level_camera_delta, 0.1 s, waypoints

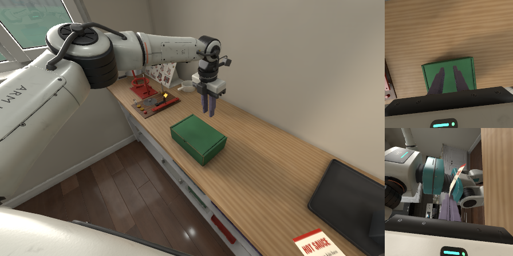R 326 391 -61, -94 19 -27, 18 98 6, 0. L 75 363 462, 10 99 9, 66 0 -75, 28. Base. Head 14 45. Camera 546, 0 71 70, 100 0 0

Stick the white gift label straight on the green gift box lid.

R484496521500499500501 L496500500500501500500 B500500500 E499500
